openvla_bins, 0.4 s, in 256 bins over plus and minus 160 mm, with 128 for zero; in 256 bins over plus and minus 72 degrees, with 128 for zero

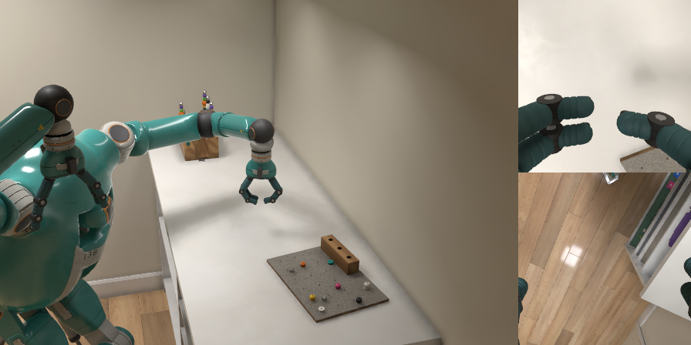R -393 80 1241, -1 90 43, 71 -30 64, 126, tips 0 -75 146, 12 74 147, -12 74 147. L 4 92 1819, -1 90 43, 99 6 -9, 17, tips 0 18 130, 12 -16 131, -12 -16 130. Base. Camera 1772, 0 -90 -43

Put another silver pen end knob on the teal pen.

128 128 128 128 128 128 255 128 128 128 128 128 128 128 128 128 159 172 70 128 145 136 35 128 128 128 128 128 128 128 128 128 128 128 128
